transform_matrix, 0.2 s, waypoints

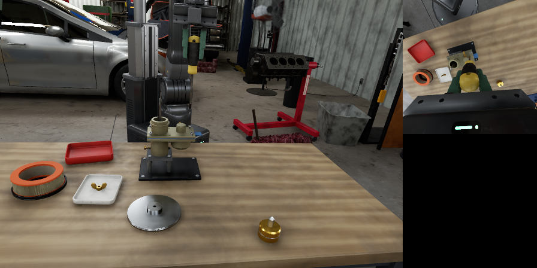R 360 -254 348, 0 -1 -100, 81 59 -1, 31. Base. Camera 863 -846 439, -56 73 -39, 77 63 7
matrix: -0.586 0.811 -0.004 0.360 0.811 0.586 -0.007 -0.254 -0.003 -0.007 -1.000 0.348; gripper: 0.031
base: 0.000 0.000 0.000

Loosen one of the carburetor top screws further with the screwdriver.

matrix: -0.692 0.722 -0.003 0.363 0.722 0.692 -0.005 -0.254 -0.001 -0.006 -1.000 0.302; gripper: 0.022
